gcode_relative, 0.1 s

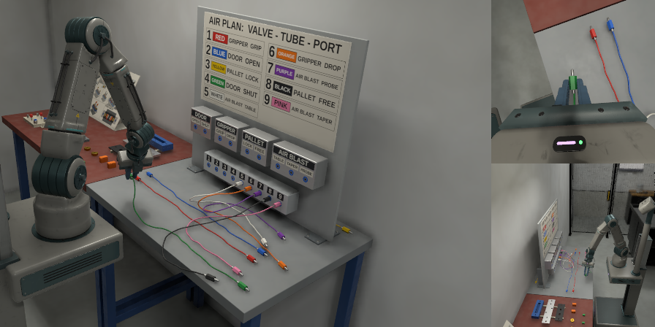R 399 193 954, 14 48 -87, 96 -28 -1, 15. Base. Camera -425 -1118 1686, 67 62 -40, 70 -71 8

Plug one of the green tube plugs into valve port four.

G91 G1 X9.5 Y-12.4 Z3.4 A0.0 B0.0 C-4.0 S0.4
